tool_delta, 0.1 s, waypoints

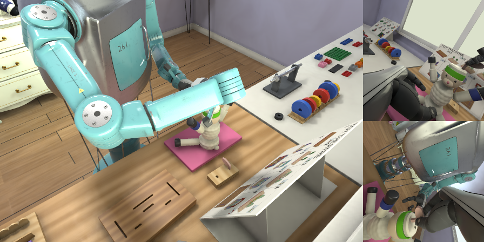R 75 493 613, 29 86 41, -66 -13 74, 0, tips 15 41 124, 16 56 126, 6 45 63. L 48 608 713, 4 37 -93, -100 0 -5, 27, tips 15 -18 124, 15 -76 125, 7 -43 74. Base. Camera 1460, -1 68 73, 100 2 0

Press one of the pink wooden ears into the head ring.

R497501494501501500500t502512496i502488495m500500500 L500499500500500499499t500500500i500500500m500500500 B500500500
